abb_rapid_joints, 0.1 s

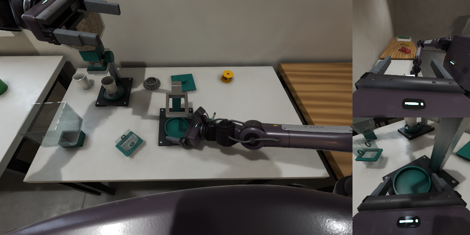R joints 52 66 -96 124 0 -15 -121, 431 -57 36, 51 68 -53, 80 -60 -1, 110. L joints 70 53 -44 94 -58 62 -119, 474 88 425, -25 -97 -7, -97 25 0, 110. Torso joints 671. Base. Camera 124 -10 588, 53 -8 -84, -14 -99 0
T_ROB_R: MoveAbsJ [51.9,65.9,-96.3,123.5,0.3,-14.7,-121.5], vmax, fine, tool0;
T_ROB_R: g_MoveTo 109.9;
T_ROB_L: MoveAbsJ [70.1,53.1,-44.4,94.4,-58.2,61.9,-119.5], vmax, fine, tool0;
T_ROB_L: g_MoveTo 110.0;
Set_torso [670.9];
Set_base [0.0,0.0,0.0];

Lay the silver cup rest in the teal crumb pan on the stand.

T_ROB_R: MoveAbsJ [51.9,67.2,-96.3,124.5,0.2,-14.4,-121.6], vmax, fine, tool0;
T_ROB_L: MoveAbsJ [70.0,53.1,-44.4,94.5,-58.1,61.9,-119.4], vmax, fine, tool0;
Set_base [0.0,0.1,0.0];
